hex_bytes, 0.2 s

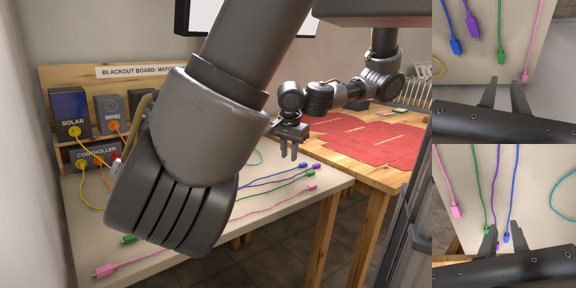R 249 363 800, 15 98 16, -72 0 69, 25. L -185 354 467, -37 91 -19, 31 -7 -95, 25. Base. Camera 437, 1 38 93, 100 -2 0

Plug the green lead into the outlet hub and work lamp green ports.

6E56B88A68816D4940C6384F7D38587967516ACC63800800800
